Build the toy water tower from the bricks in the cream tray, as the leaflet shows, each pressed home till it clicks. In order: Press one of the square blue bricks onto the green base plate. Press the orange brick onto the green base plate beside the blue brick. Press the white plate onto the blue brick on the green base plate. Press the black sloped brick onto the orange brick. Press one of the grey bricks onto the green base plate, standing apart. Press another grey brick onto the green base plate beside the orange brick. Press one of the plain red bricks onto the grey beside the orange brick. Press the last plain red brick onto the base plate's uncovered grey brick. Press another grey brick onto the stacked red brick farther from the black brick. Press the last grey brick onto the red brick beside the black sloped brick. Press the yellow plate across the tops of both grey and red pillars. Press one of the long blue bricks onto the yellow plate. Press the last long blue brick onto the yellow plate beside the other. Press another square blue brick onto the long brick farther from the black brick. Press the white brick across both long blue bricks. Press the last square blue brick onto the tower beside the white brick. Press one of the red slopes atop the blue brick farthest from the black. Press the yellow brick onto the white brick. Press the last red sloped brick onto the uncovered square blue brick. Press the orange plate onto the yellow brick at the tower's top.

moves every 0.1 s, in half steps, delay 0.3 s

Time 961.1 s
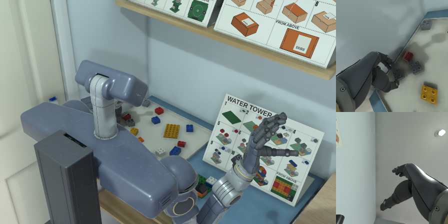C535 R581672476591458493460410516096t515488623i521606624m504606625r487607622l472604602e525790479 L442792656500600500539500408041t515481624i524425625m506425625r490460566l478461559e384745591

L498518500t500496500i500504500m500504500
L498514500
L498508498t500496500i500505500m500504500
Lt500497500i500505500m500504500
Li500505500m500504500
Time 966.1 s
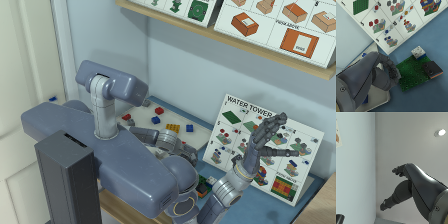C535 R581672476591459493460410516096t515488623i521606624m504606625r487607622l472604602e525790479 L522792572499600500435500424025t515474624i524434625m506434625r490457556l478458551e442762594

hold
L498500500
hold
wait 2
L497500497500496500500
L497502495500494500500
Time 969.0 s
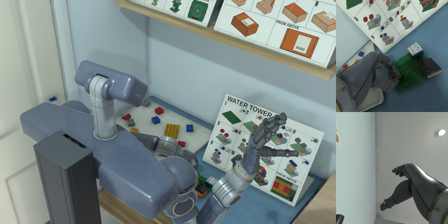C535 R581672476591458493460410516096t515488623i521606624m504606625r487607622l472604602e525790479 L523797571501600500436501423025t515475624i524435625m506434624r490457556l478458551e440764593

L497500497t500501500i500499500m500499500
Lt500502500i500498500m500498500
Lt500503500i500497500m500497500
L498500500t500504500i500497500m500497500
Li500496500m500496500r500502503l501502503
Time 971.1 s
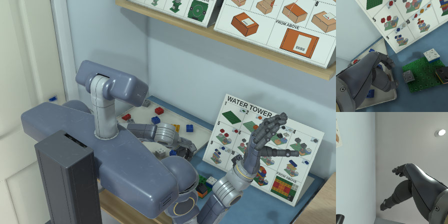C535 R581672476591459493460410516096t515488623i521606624m504606625r487607622l472604602e525790479 L517785580500600500448500414040t515480624i524425625m506425625r490459566l478461560e441761595

L422492574502444502500e453478518
L417496569500444500500e442436540
L411498568500444500500e433418542
L408500563500444502500e436424530
L407502557500444502500e437438516
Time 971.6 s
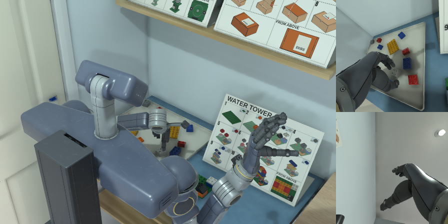C535 R581672476591458493460410516096t515488623i521606624m504606625r487607622l472604602e525790479 L497782602500600500498500400040t515480624i524425625m506425625r490459566l478461560e428759598

L405506550500444502500e438452504
L403510546500444502500e439464496
L407516540502446500500e446472492
L415520532502446500500e455476492
L436522520500448502500e476482497
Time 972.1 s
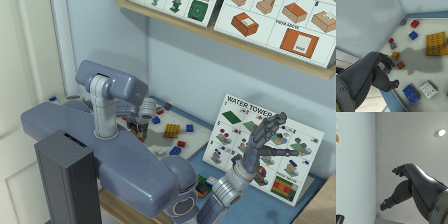C535 R581671476591458493460410516096t515488623i521606624m504606625r487607622l472604602e525790479 L471783619500600499550499413040t515480624i524425625m506425625r490459566l478461560e409741604

L459522511500454502500e495484503
L479518503500466500500e505488505
L492510500500480500500e507494504
L498504498e505496503
L499502496500498500500
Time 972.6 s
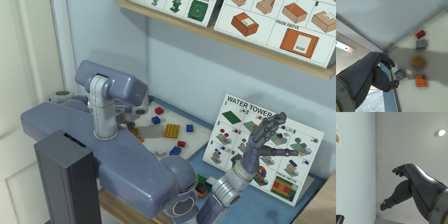C535 R581672476591458493460410516096t515488623i521606624m504606625r487607622l472604602e525790479 L453789625500600500584500446040t515480624i524425625m506425625r490459566l478461560e399735603

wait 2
L500498500
hold
L500498498
hold
L501498496
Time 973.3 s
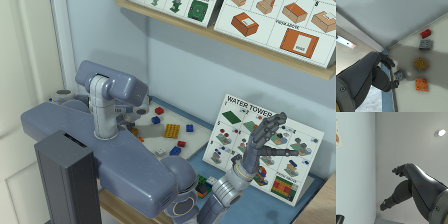C535 R581672476591458493460410516096t515488623i521606624m504606625r487607622l472604602e525790479 L452790626500600500587500452040t515480624i524425625m506425625r490459566l478461560e400734603

hold
L501500496
hold
hold
hold
L502504500500504500500e503492503
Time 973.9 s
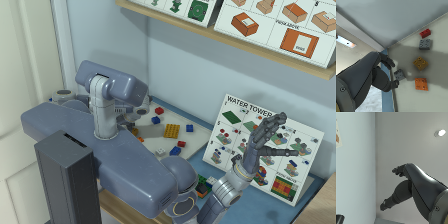C535 R581672476591458493460410516096t515488623i521606624m504606625r487607622l472604602e525790479 L452790625500600500587500451040t515480624i524425625m506425625r490459566l478461560e400734603

L505512503500508500500e503484505
L503518503e503486505
L500520500500502500500e505492503
L498520498e505492503
L498518498t500496500i500504500m500504500e505492503
L500512498t500495500i500505500m500505500e507492504
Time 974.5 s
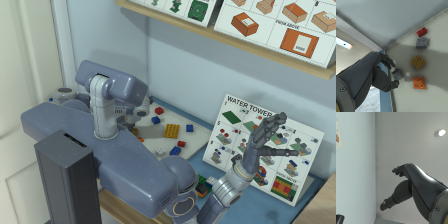C535 R581672476591458493460410516096t515488623i521606624m504606625r487607622l472604602e525790479 L453793626500600500586500448040t515480624i524425625m506425625r490459566l478461560e401732604

L500506498i500505500m500505500e509490504
Lt500496500i500505500m500505500e503492503
L498500498i500505500m500505500
Lt500501500i500501500m500501500
Lt501487497i499506498m500505498r500500499l501499499
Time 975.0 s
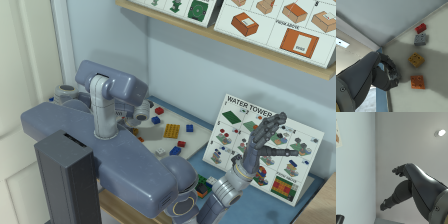C535 R581672476591458493460410516096t515488623i521606624m504606625r487607622l472604602e525790479 L453798626500600500585500448031t515476624i524430625m506430625r490459566l478461560e402730605

Lt503472491i498512496m499511495r500500497l501500497
Lt504463485i498518494m499517493l501500497
Lt504465486r500500497l501500497
Lt504465486i498519494m499518493r500500497l501500497
L500496498
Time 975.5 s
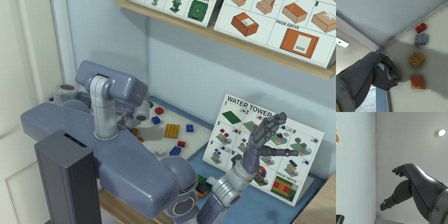C535 R581672476591458493460410516096t515488623i521606624m504606625r487607622l472604602e526790479 L453798626500600500585500448026t515474624i523433625m506433625r490459564l479461558e402729605

L503486495r500500497l500500498e507476506
L510472490500502500500e516458510
L528460476500504500500t505464485r500499497l500499498e529446515
Re502500502 L546456461500504500500e554438516
L561458448500504500500e576430515
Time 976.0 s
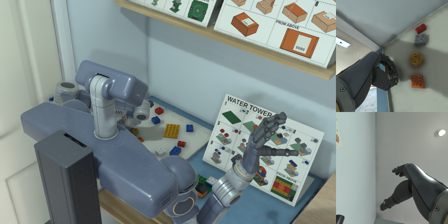C535 R581671476591458493460410516096t515488623i521606624m504606625r487607622l472604602e525790479 L454796625500600500585500448025t515474624i524433625m506433625r490460560l479461554e402727606

L571462440500504500500r499499499l500499499e592426511
L576468435500506500500e604432501
L579474434500506500500e607436491
L579478434498504500500r500499499l500499499e604450483
L581480434498504500500e604460475
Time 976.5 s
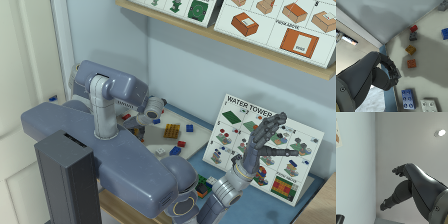C535 R581672476591459493460410516096t515488623i521606624m504606625r487607622l472604602e525790479 L469785613500600500583500444025t515474624i524433625m506433625r490458557l479459552e419709609

L581484434500506500500e596478473
L579486434500506500500e594486466
L579490434498504500500e591490459
L579492434498504500500e585504460
L579494434500506500500e583502451
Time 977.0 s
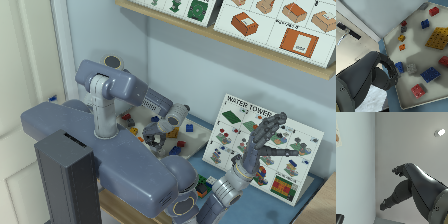C535 R581672476591459493460410516096t515488623i521606624m504606625r487607622l472604602e525790479 L492780595500600500580500440025t515474624i524433625m506433625r490457556l478458551e448697604

L579498434500506498500e581498443
L579500434500506498500e577512442
L579504434e571526442
L576512437500504500500e568534437
L571520442500504500500e559538438
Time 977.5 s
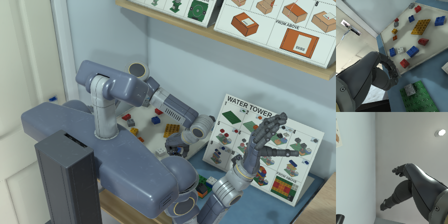C535 R581672476591459493460410516096t515488623i521606624m504606625r487607622l472604602e525790479 L515778576500600500577500436025t515474624i524433625m506433625r490457556l478458551e472696591

L551532458498504498500e544536453
L526542475
L509544490
L500542498
L498534502
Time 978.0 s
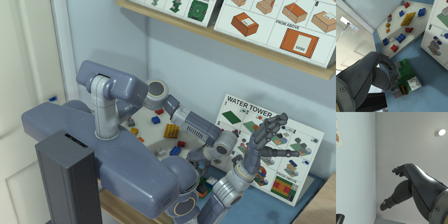C535 R582672476591459493460410516096t515488623i521606624m504606625r487607622l472604602e525790479 L533785562499600500575501434025t515474624i524433625m506433625r490457556l478458551e489705574

L498524500
L498514500
L498508500
hold
Lt504464485
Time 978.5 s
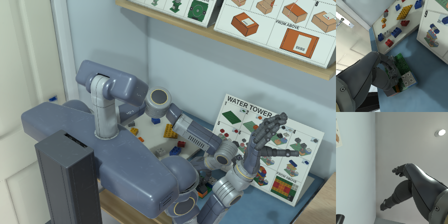C535 R581672476591459493460410516096t515488623i521606624m504606625r487607622l472604602e525790479 L534794561500600500575500434025t515474624i524433625m506433625r490457556l478458551e492712572

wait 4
L496498501
L493498503
hold
hold
hold
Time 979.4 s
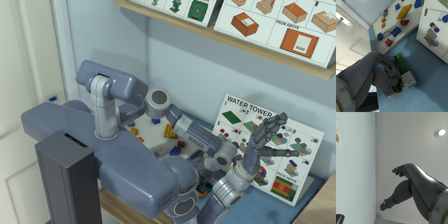C535 R581672476591459493460410516096t515488623i521606624m504606625r487607622l472604602e525790479 L534795561500600500575500434025t514474624i524433625m506433625r490457556l478458551e492713572

L500502498500498500500
L502504498
L500506500
L498508502
L496504499
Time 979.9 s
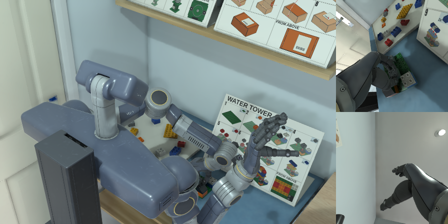C535 R581672476591459493460410516096t515488623i521606624m504606625r487607622l472604602e525790479 L534795561500600500576500434025t514474624i524433625m506433625r490457556l478458551e492713573

L495502497
L497502497
L500502498
L500502500
L497502503
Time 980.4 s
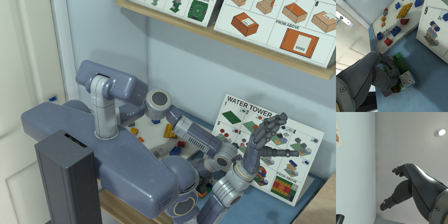C535 R581672476591459493460410516096t515488623i521606624m504606625r487607622l472604602e525790479 L534796561500600500576500435025t514474624i524433625m506433625r490457556l478458551e492714572

L495502503e500498500
L493504503e500494498
L496512501
L496520499
L496520499
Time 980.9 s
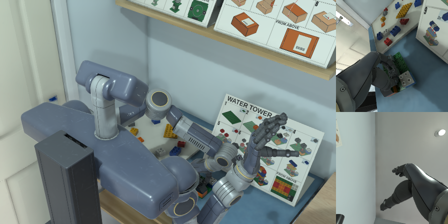C535 R581672476591459493460410516096t515488623i521606624m504606625r487607622l472604602e525790479 L534796561500600500576500435025t514474624i524433625m506433625r490457556l478458551e492714572

hold
hold
hold
L496518499
L496520499
hold
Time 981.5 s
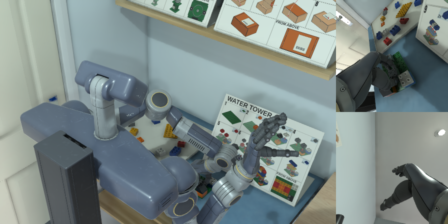C535 R581672476591459493460410516096t515488623i521606624m504606625r487607622l472604602e525790479 L534797561500600500576500435025t514474624i524434625m506434625r490457556l478458551e493714571

L496518499
L496508499
L496500499t503472490i498514496m500513495
L496500499t501490498i499505499m500505499
L496500499t500501500i500499500m500499500
Lt500502500i500498500m500498500
Lt500503500i500497500m500497500
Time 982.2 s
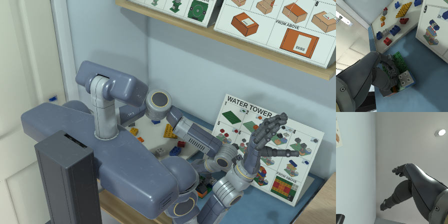C535 R581672476591459493460410516096t515488623i521606624m504606625r487607622l472604602e525790479 L534797561500600499576500435025t514474624i524433625m506433625r490457556l478458551e492714572

Lt500503500i500496500m500496500
Lt500504500i500496500m500496500r500500503l500502504
Lt501502500i500498500m500498500r500501504l500501503
Lr500502507l501502506
Lr500501504
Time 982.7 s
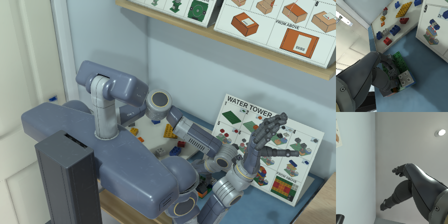C535 R581672476591459493460410516096t515488623i521606624m504606625r487607622l472604602e526790480 L534797561500600499576500435034t514478624i524429625m506429625r490457556l478458551e492714572

Lr500499503l500500503
Lr500500502l500500502
Lr500501503l500500502
L498496502
L498486500t500499500
L496472499t500501500i500498500m500498500
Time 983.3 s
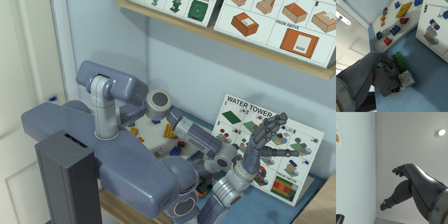C535 R581672476591459493460410516096t515488623i521606624m504606625r487607622l472604602e525790479 L534797561500600500576500435037t515480624i524427625m506427625r490459564l478461558e492714572

L493452505500498500500
L487438511500496500500e486460515
L473440529500494500500e475456529
L456452547500490500500e461460544
L443470561500488500500e451470554
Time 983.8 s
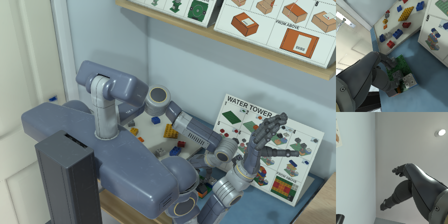C535 R581672476591459493460410516096t515488623i521606624m504606625r487607622l472604602e525790479 L533789562500600500576500435039t515480624i524426625m506426625r490460566l478461559e491710573

L435488569500488500500e444476557
L432506573500488500500
L435518571500488500500
L442526565500488502500
L451530554500488502500e465506529
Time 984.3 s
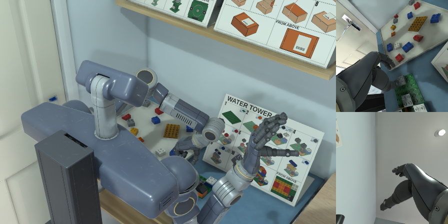C535 R581672476591459493460410516096t515488623i521606624m504606625r487607622l472604602e525790479 L520781577500600500582500443040t515481624i524425625m506425625r490460566l478461559e479700586

L465528537502488500500
L477524521502490500500
L488518509500492500500
L495510505500494500500
hold
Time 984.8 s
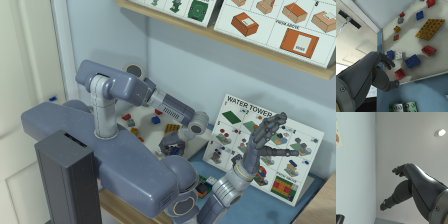C535 R581672476591459493460410516096t515488623i521606624m504606625r487607622l472604602e525790479 L507788592500600500588500453040t515481624i524425625m506425625r490460566l478461559e467701596

L498500498
hold
hold
hold
L500506502
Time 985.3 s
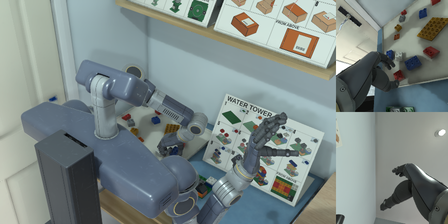C535 R581672476591459493460410516096t515488623i521606624m504606625r487607622l472604602e525790479 L506790593500600500590500456040t515481624i524425625m506425625r490460566l478461559e467703597

L500514502
L498518500
L498520500
L498520500
L498518500t500496500i500504500m500504500
L498514500t500495500i500505500m500505500
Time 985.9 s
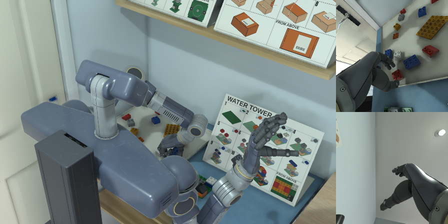C535 R581672476591459493460410516096t515488623i521606624m504606625r487607622l472604602e525790479 L506793593500600500590500456040t515481624i524425625m506425625r490460566l478461559e467705597

L498508500i500505500m500505500
Lt500496500i500505500m500505500
Lt500497500i500505500m500505500
Lt500501500i500501500m501500500
Lt501487497i499506498m500506498r500500499l501500499
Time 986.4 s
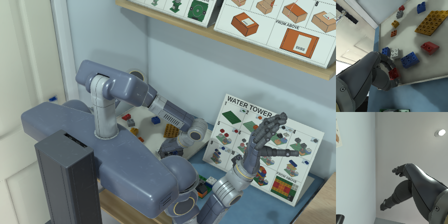C535 R581672476591459493460410516096t515488623i521606624m504606625r487607622l472604602e525790479 L506797593499600500590500456031t515476624i524430625m506430625r490460566l478461559e468708597

Lt503472491i498512496m500512495r500500497l501500497
L498500500t504463485i498517494m499517492
Li498517494r500500497l501500497
Lt504465486i498519494m499518493r500500497l500500498
L498496500l500500498
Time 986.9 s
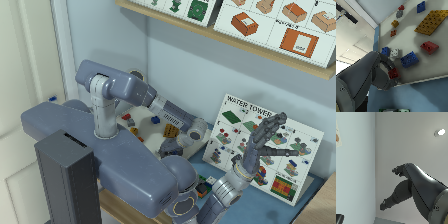C535 R581672476591459493460410516096t515488623i521606624m504606625r487607622l472604602e525790479 L506798593500600500590500456026t515474624i524433625m506433625r490460565l479461558e468708597

L498484498500502498500t504465485r500500497l500500498
L501468494e499474496
L512450482500506500500t504464485m499518492r500499497l500499498
L528438465500512500500
L545444445500514500500
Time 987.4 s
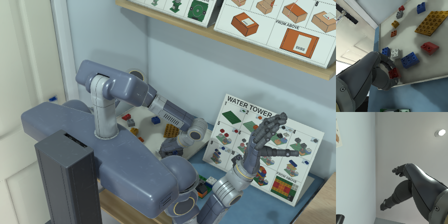C535 R581672476591459493460410516096t515488623i521606624m504606625r487607622l472604602e525790479 L506796593500600500589500455025t515474624i524433625m506433625r490460560l479461554e468707597

L559458429500516500500r499499499l500499499e553492455
L567474421500516500500e564500443
L568486419500516500500e565512439
L560500424500514500500r500499499l500499499e559520440
L552510436500514500500
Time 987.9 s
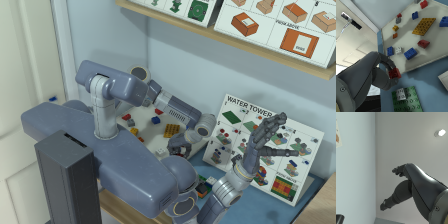C535 R581672476591459493460410516096t515488623i521606624m504606625r487607622l472604602e525790479 L516783582500600500584500446025t515474624i524433625m507433625r490459557l478459552e475700590

L535522457500510500500
L518532475500506498500
L507532489
L500526498
L498516500
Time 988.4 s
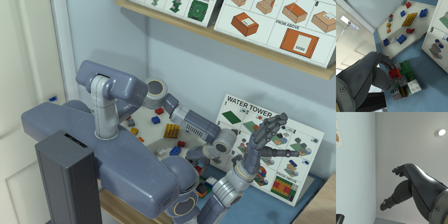C535 R581672476591459493460410516096t515488623i521606624m504606625r487607622l472604602e525790479 L532784563499600500576501436025t515474624i524433625m507433625r490458556l478458551e489705575

L496508499
hold
L498500502
hold
hold
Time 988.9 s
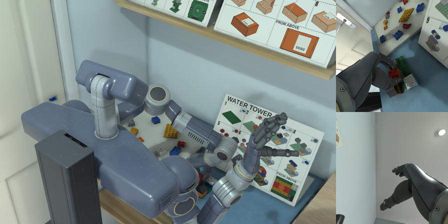C535 R581672476591459493460410516096t515488623i521606624m504606625r487607622l472604602e525790479 L533790562500600500576500435025t515474624i524433625m507433625r490458556l478458551e491709573

hold
L501498496500498500500
L501498494500496500500
L501500496
L498502498
L498506500
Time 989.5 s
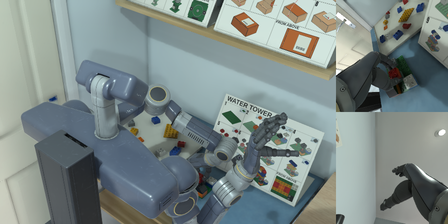C535 R581672476591459493460410516096t515488623i521606624m504606625r487607622l472604602e525790479 L534790562500600500576500435025t515474624i524433625m507433625r490458556l478458551e491710573

L496508499
L496506499
L497502497
hold
L500502500
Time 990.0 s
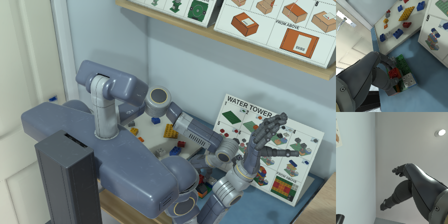C535 R581672476591459493460410516096t515488623i521606624m504606625r487607622l472604602e525790479 L534791561500600500577500436025t515474624i524433625m507433625r490458556l478458551e492711572

hold
L499500504
L495500503
L493502503e500496500
L496512499e503502495
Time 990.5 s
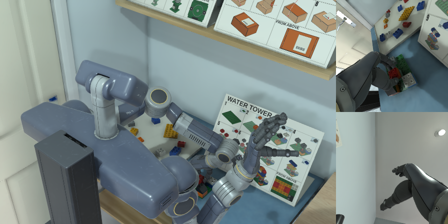C535 R581672476591459493460410516096t515488623i521606624m504606625r487607622l472604602e525790479 L534791561500600500577500436025t515474624i524433625m507433625r490458556l478458551e492711572

L498520498
L498520498
hold
hold
L498518498
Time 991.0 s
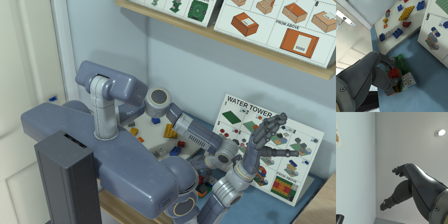C535 R581671476591458493460410516096t515488623i521606624m504606625r487607622l472604602e525790480 L534793561500600501577501436025t515474624i524434625m507433625r490458556l478458551e492711572

L498520498
hold
L498518498
L498508498
L497500497t503472490i498514496m499514495
L497498497t501490498i499505499m500505499
Lt500501500i500499500m500499500
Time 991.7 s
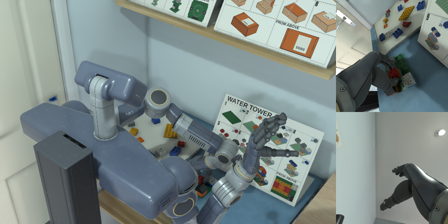C535 R581672476591459493460410516096t515488623i521606624m504606625r487607622l472604602e525790479 L534793561500600501577501436025t515473624i524433625m507433625r490458556l478458551e492712572

Lt500502500i500498500m500498500
Lt500503500i500497500m500497500
L498500500t500503500i500496500m500496500
Lt500504500i500496500m500496500r500500503l501502502
Lt500502500i500498500m500498500r500501504l500501503
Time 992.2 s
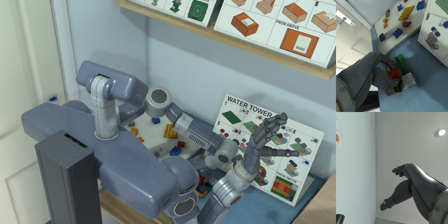C535 R581672476591459493460410516096t515488623i521606624m504606625r487607622l472604602e526790480 L534792561500600500577500436030t515476624i524431625m507431625r490458556l478458551e492711572

Lr500500505l501502506
Lr500500504l500501503
Lr500500503l501502503
Lr500500502l501501503
Lr500500502
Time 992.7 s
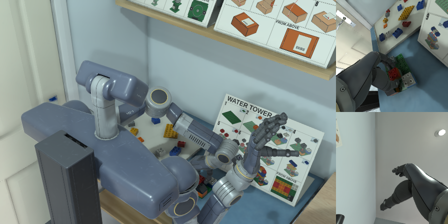C535 R581672476591459493460410516096t515488623i521606624m504606625r487607622l472604602e526790480 L534792561500600500577500436037t515480624i524427626m507427625r490458561l478460556e492711572

L498496500
L498484500r500501501
L496470501t500502500i499498500m500498500r500501501l500500501
L491456510500504500500
L488446526500508500500r500501501e481460520
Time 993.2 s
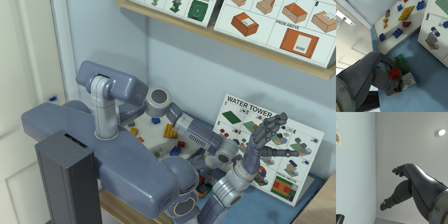C535 R581672476591459493460410516096t515488623i521606624m504606625r487607622l472604602e526790480 L534792561500600500577500436037t515480624i524427626m507427625r490458564l479461559e492711572

L479448555500514500500e467454536
L470456579500522500500e452454551
L465468592500530500500e440454554
L463476598500536500500e435458553
L463484598500538500500e429462550
